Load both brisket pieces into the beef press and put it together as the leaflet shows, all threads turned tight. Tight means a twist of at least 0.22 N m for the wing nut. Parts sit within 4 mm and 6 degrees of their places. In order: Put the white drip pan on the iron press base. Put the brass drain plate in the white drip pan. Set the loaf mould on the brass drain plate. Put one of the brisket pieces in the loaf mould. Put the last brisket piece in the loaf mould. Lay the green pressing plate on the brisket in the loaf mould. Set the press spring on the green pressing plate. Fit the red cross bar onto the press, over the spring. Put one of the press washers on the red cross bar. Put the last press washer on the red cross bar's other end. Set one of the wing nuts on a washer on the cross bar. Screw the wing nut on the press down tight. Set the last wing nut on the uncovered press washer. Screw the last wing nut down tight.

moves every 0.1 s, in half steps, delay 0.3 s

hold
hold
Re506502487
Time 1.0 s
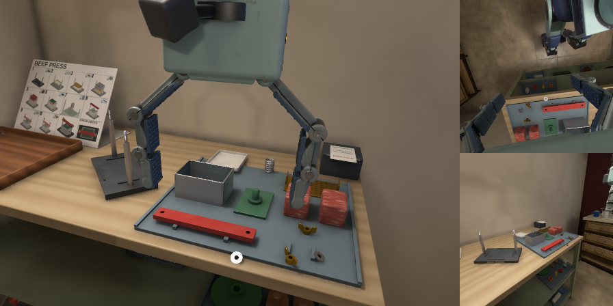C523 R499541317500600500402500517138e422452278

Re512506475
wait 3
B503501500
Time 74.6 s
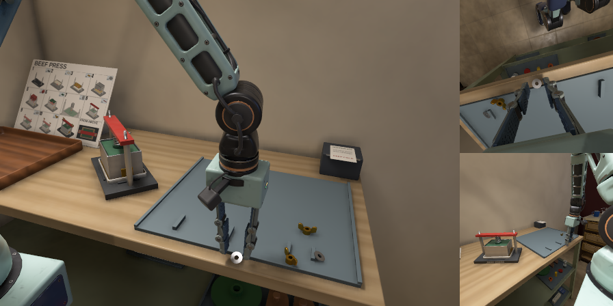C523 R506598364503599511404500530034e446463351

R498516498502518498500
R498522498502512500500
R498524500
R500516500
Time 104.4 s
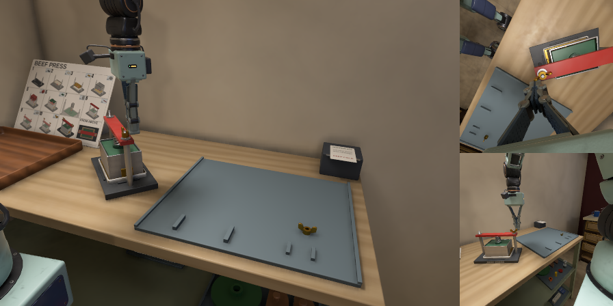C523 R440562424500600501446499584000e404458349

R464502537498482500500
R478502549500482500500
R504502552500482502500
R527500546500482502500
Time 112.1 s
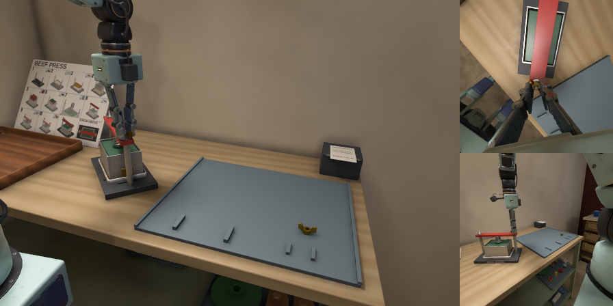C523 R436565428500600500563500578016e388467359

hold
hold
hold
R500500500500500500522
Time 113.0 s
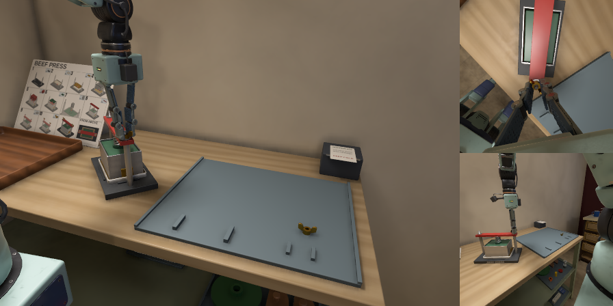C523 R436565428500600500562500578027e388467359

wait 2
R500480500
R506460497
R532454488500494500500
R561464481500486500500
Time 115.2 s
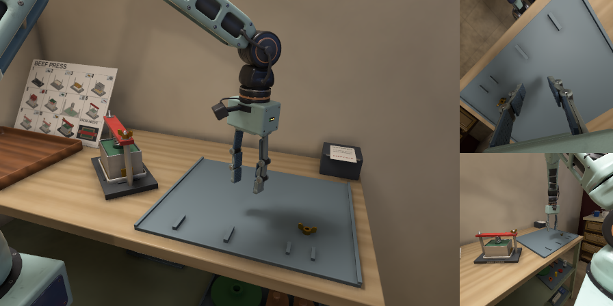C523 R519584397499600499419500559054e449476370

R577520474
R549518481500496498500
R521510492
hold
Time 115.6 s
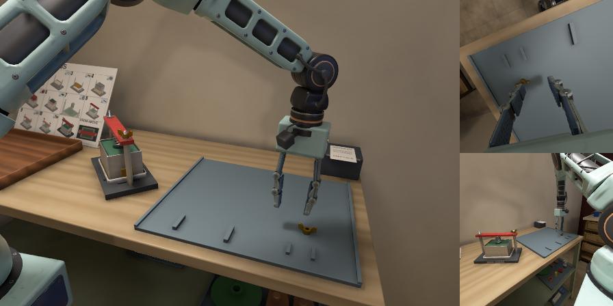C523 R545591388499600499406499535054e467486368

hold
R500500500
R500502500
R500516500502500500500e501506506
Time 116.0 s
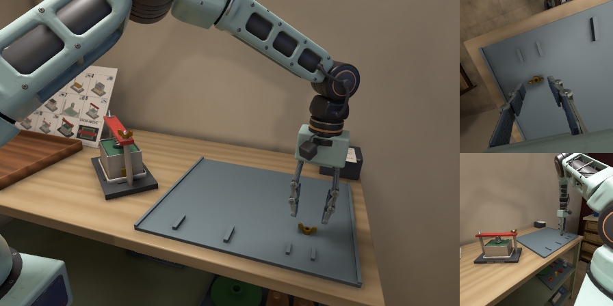C523 R547592387500600499406500534054e469488368

R500530498
R500534498502500500500
R498528500
R500514500
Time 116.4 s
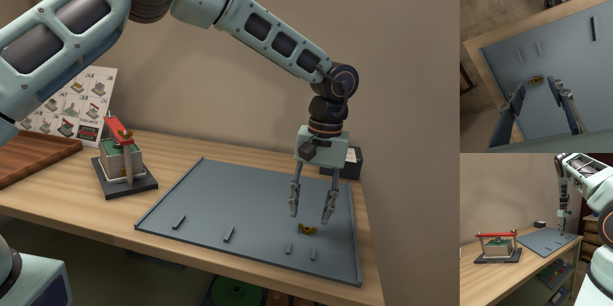C523 R547595387500600500406500535054e470489369

hold
hold
R500500500500500500476
hold
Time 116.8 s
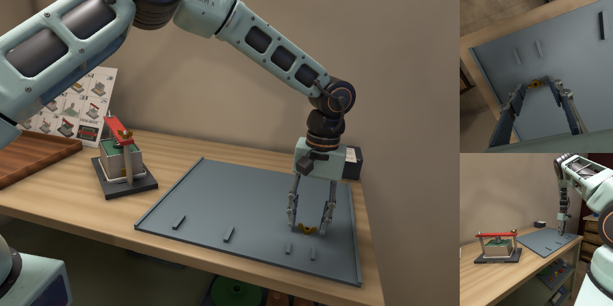C523 R547599387500600501406500535054e471490369

hold
hold
hold
hold
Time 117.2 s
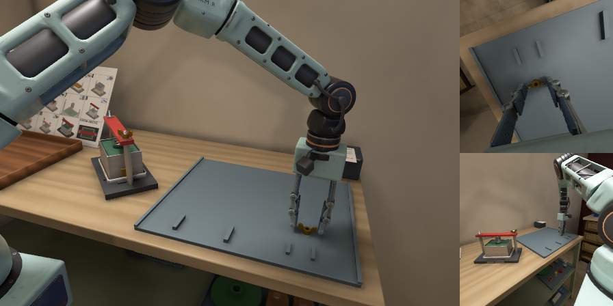C523 R547599387500600501406500535040e471490369

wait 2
R496482503
R487462508
R458448526
R431450545
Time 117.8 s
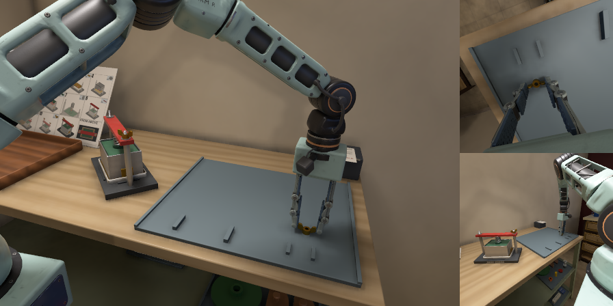C523 R547599387500600501406500535040e470490369

R411454559498494500500
R400462563498486500500
R396468566500480502500e426462506
R394470566500476502500
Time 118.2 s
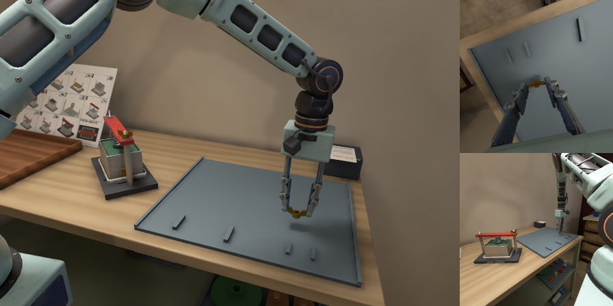C523 R536589394501600501406500534040e458480369

R394472566498474502500
R394474566498470502500
R395474568500466502500
R396476566500466502500
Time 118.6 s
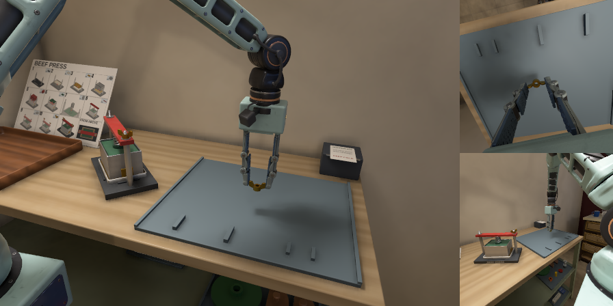C523 R513581408501600501402501519040e443472369

R394474566500464500500
R395474568500462500500
R394472566500462502500e458496502
R394472566500462502500
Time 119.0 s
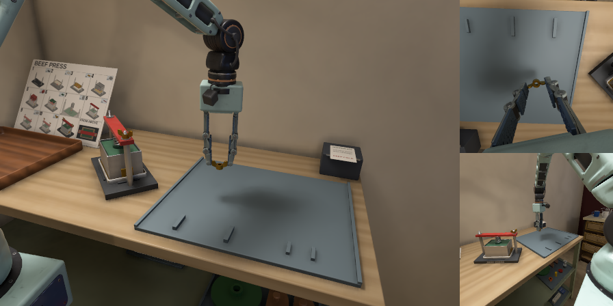C523 R490576423500600500400500493040e432468367

R396470566500464500500
R396470566500464500500
R394470564500466502500
R396470564500468502500
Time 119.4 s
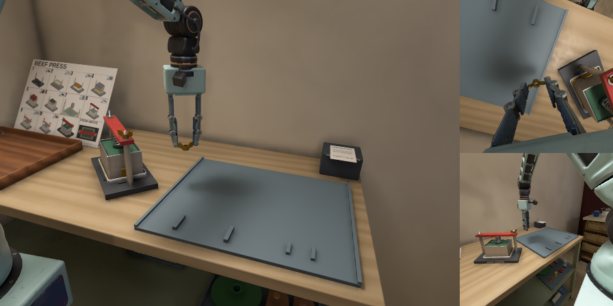C523 R467570437500600500406500465040e423467368

R396466564500470502500
R394468564500472500500
R396468564502476500500
R395470562502480502500
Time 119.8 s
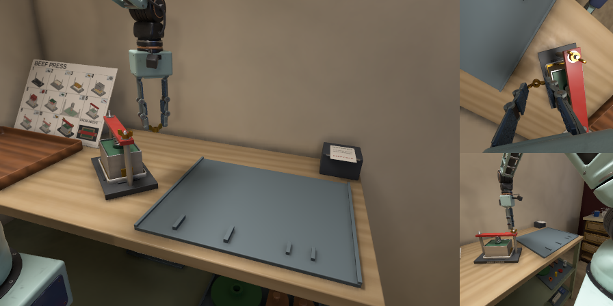C523 R441562453500600500420500440040e417470372

R401474557500486502500e464538539
R410482553
R430494541
R456504524
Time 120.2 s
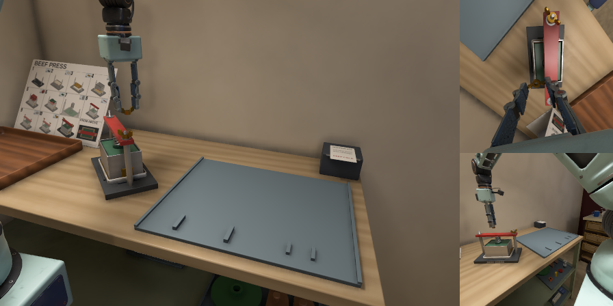C523 R421555465500600500429500429040e410477379

R480504512502498502500
hold
R502500500
hold
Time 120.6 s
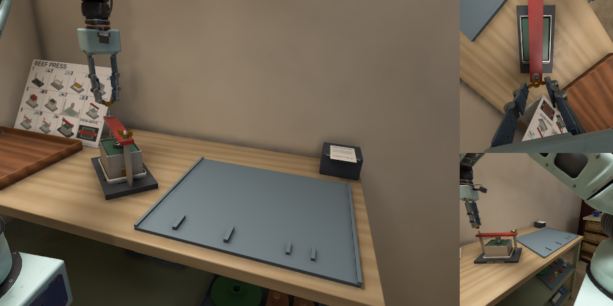C523 R407555473500600500431500428040e406483385

hold
R506506497
R511510494500500502500
R511510494
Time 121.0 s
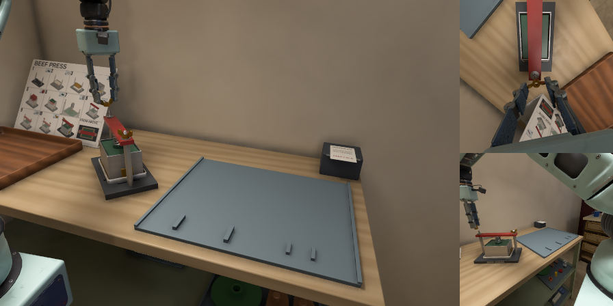C523 R407555473500600500431500428040e406483385

R508510497
R502512498
R500510500
R498506500
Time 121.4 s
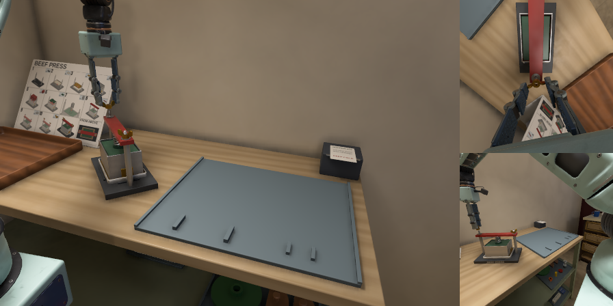C523 R409557472499600501431499428040e407482384

hold
hold
hold
R500508500
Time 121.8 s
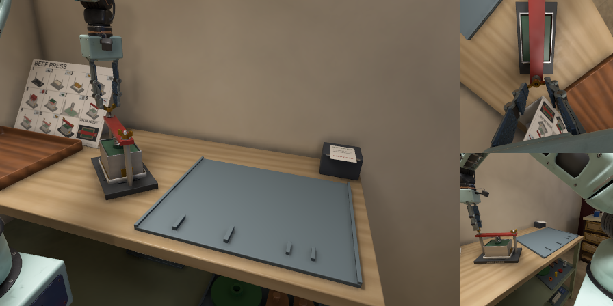C523 R409558472499600500431499428040e407482384

R500514500
R500514500
R500508500500506500500
R500504500500542500500
R500500500502582500500
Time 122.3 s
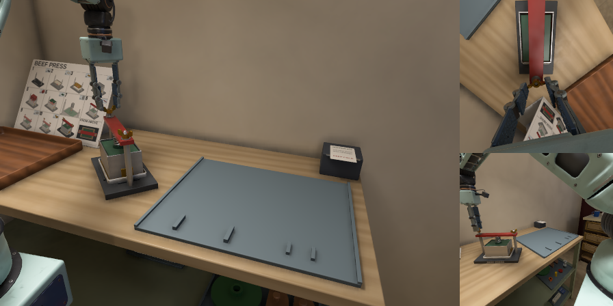C523 R409560472499600500431499428040e407482384

R500500500502602500500
R500500500502604500500
R500500500500604500500
R500500500500602500500e474510501
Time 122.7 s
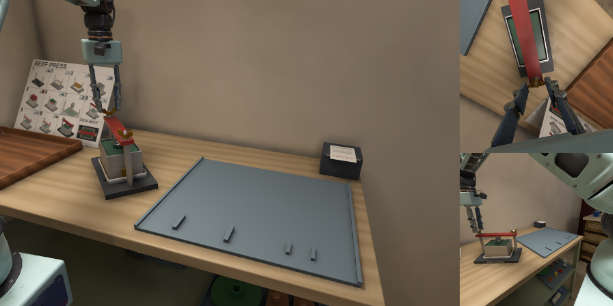C523 R409561472499600501404499471040e404482383

R500500498500606498500
R500500498500596500510
R500500498500562500500
hold
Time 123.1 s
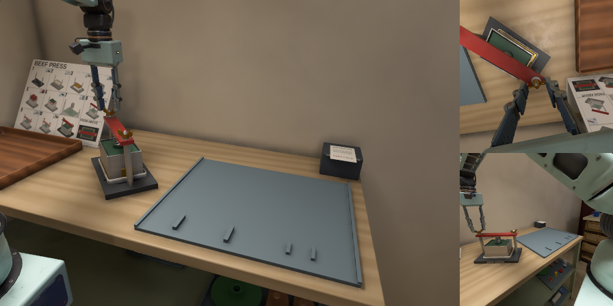C523 R409561472500600501412500547040e399484384

hold
R502500502
R510500512
R520500521498500500500
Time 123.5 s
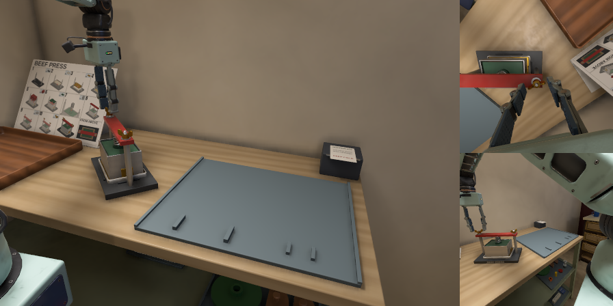C523 R409561471501600501428500569050e398484384

R520502521
R515504516498500502460
R507504507500500502460
R503502504500500500460
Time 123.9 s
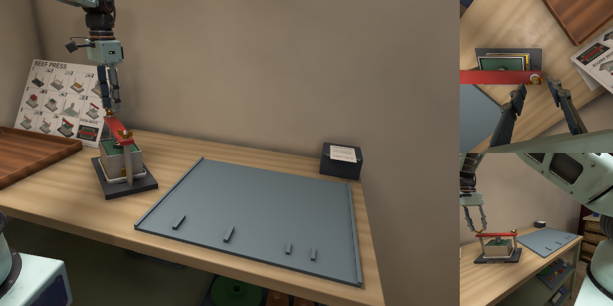C523 R412561474501600500428500569050e401488388

R500498500500500500460
hold
R500500500
hold
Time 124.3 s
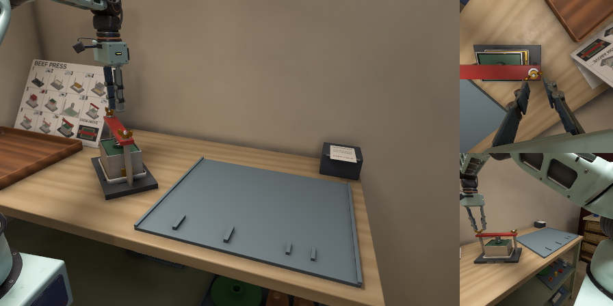C523 R413562476500600500427500569021e402490389

hold
R502500498
R511500482500492500500
R518500464500484500500
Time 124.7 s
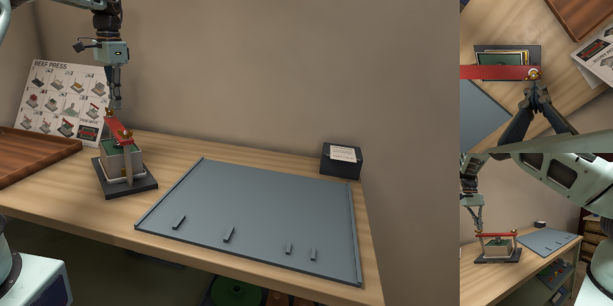C523 R413562476500600500428500569000e402490389

R503498453500482500500
R481500455500482498500
R461500466500482498500
R448500483500482500500
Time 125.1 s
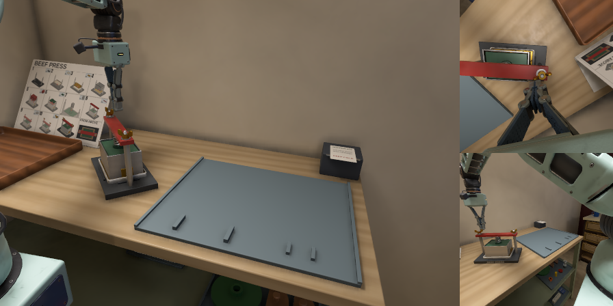C523 R416562469499600500422499562000e401483383

R448502507498482500500
R456502528498482500500
R472502546500482500500
R493500552500482500500
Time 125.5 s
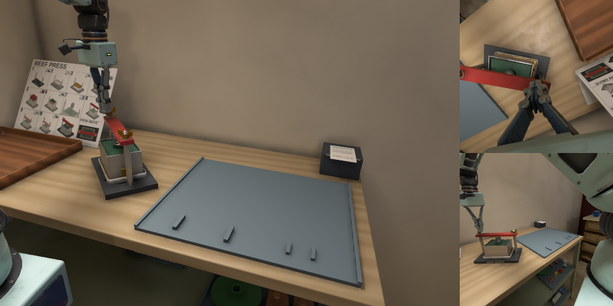C523 R407562465500600500414500551000e397479379

R519500547500482502500
R535502538500480502500
R550502517500482500500
R553500498502482500500
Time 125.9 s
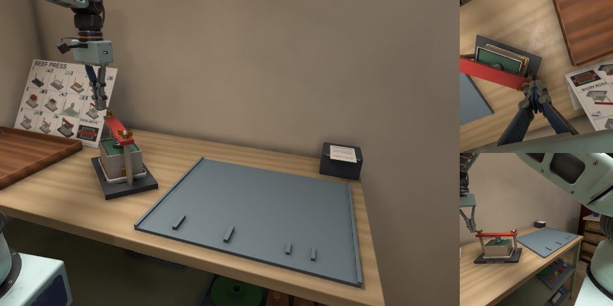C523 R404562475500600500408500538000e400489388

R547500477502482500500
R535500457500482500500
R509498450500482500500e486452458
R487498450500482500500
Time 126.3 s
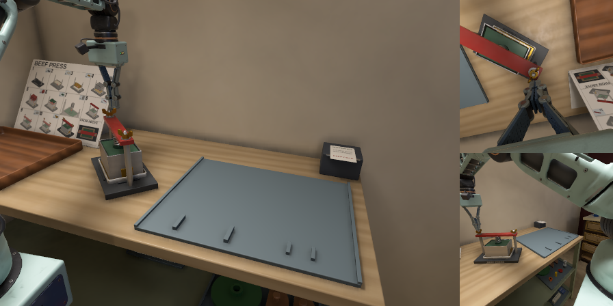C523 R414562476500600500403500525000e405488388

R466500459498482500500
R453500478498482498500
R449502501498482498500
R447500520500480500500
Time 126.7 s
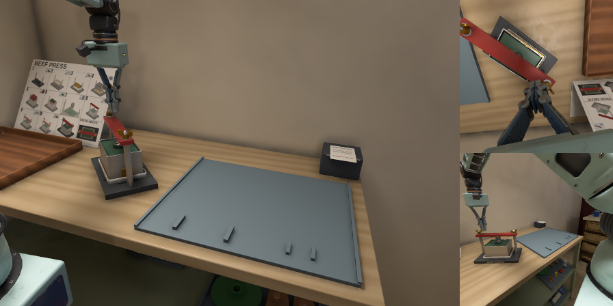C523 R413562466499600501401499511000e402479379

R464500539500482500500
R487500551500482500500
R509502551500482502500
R528504544500482502500
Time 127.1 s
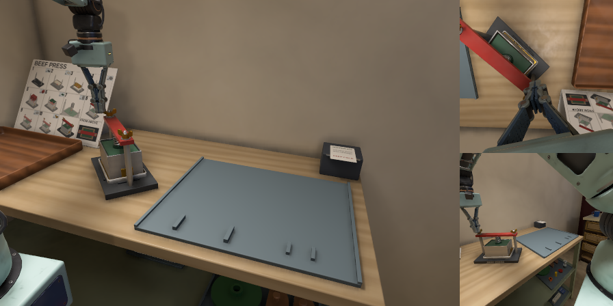C523 R403562469501600500400501498000e399482382

R545502524500482500500
R554500506502482500500
R552500482502484500500
R538498465500482502500
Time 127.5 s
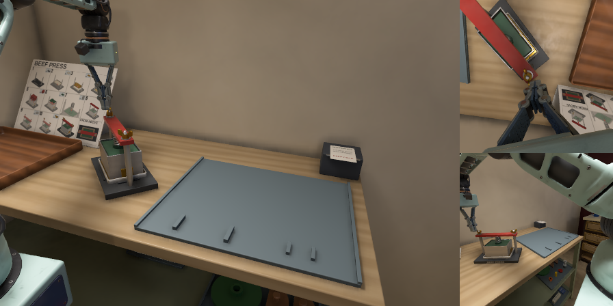C523 R409563478500600499402500482000e404491390

R516498452500482500500
R498500447500482498500
R472500456500482500500
R456500471498482500500
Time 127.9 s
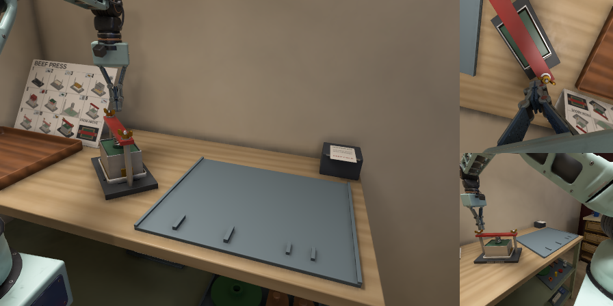C523 R416563471500600500404500471000e407483384

R448500491498482500500
R448500514500482500500
R461502534500482500500
R478502547500482500500
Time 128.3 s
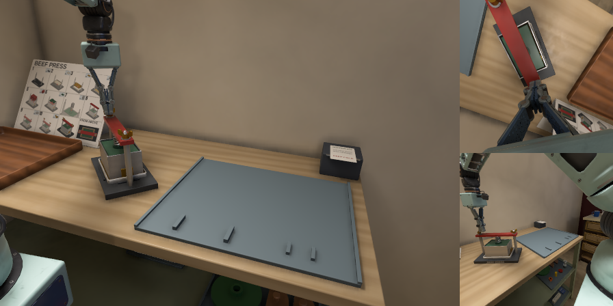C523 R408562465500600500409500458000e404477379

R502502553500482500500
R525502546500482500500
R542502531500482500500
R552500515502482500500
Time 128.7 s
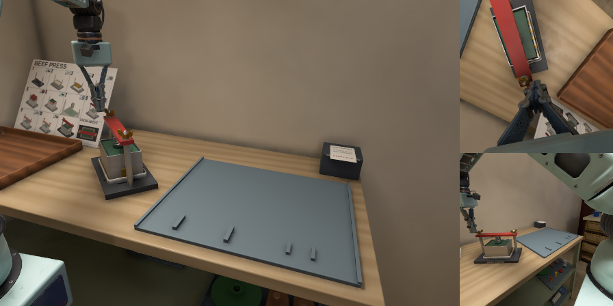C523 R404563475500600499417500444000e403486386

R551500491502482500500
R543498470500482500500e507462474
R526500455500482500500
R505500448500482500500
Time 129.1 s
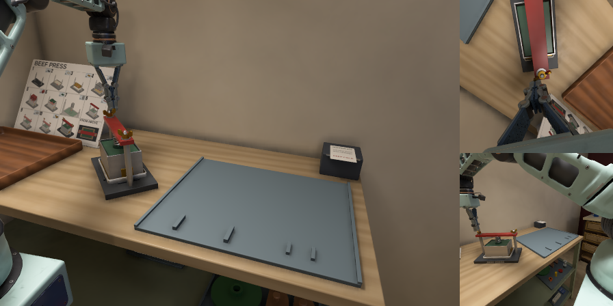C523 R412563477500600500424500434000e409488389

R479500451500482498500
R463500462498482500500
R448500483498480500500
R450500507500482500500
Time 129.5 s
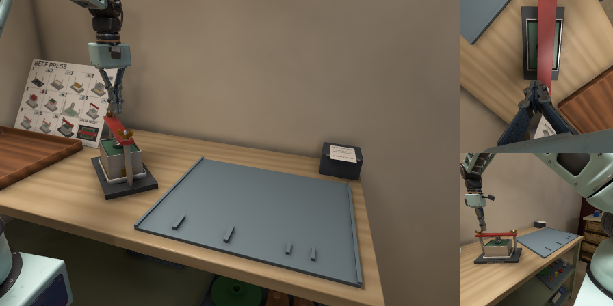C523 R413563466500600501435500424000e408478381

R458502528500482500500
R473498540500484500500
R489490528500490500500
R503482508500496500534
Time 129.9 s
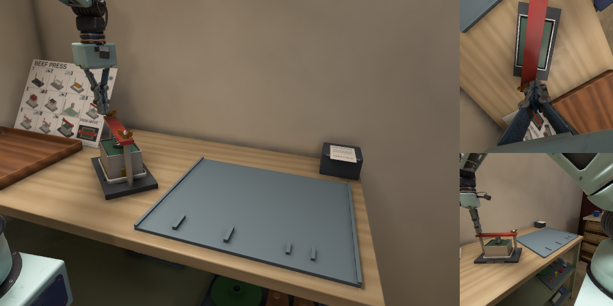C523 R405563467500600500445500416000e405478380

R522482500
R535490504
R531500504
R514504501
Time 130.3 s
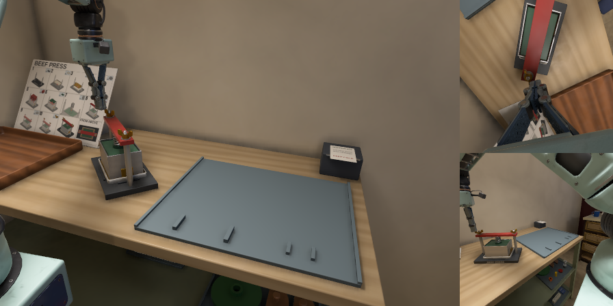C523 R405560471500600500450500414006e406481383

R504504501
hold
hold
hold
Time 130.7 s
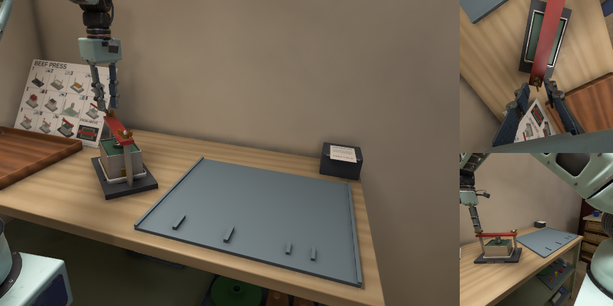C523 R409560471500600500449500414034e407482384

R500510498
R500520498
R500522500
R500518502
R500512500
